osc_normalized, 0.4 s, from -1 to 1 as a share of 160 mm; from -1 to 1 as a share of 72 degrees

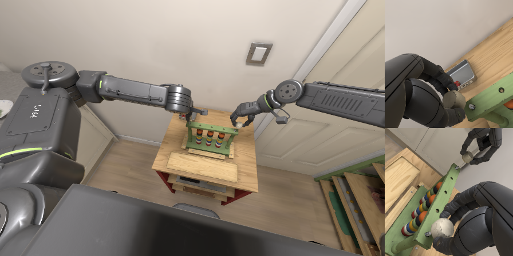R 485 -109 1044, 0 -1 -100, 8 100 -1, 22, tips 12 22 104, 20 56 105, 5 56 106, -9 36 47, -18 35 42. L 484 108 1042, 0 0 -100, -100 -9 0, 21, tips 13 -22 104, 19 -56 105, 6 -57 105, -8 -35 47, -18 -35 43. Base. Head 12 54. Camera 127 15 1467, 57 12 -81, 21 -98 0

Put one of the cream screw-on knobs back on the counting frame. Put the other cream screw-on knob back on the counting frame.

[0.001, 0.004, -0.004, 0.004, 0.001, 0.598, 0.84, 0.000, 0.009, -0.003, -0.002, -0.007, 0.000, 0.001, -0.006, -0.004, 0.000, 0.000, 0.000, 0.000, 0.000, 0.000, 0.010, -0.011, 0.002, 0.000, 0.000, 0.644, 0.84, 0.000, 0.000, 0.000, 0.000, 0.000, 0.000, 0.000, 0.000, 0.000, 0.000, 0.000, 0.000, 0.000, 0.000, 0.000, 0.000, 0.000, 0.000, 0.000, 0.000]
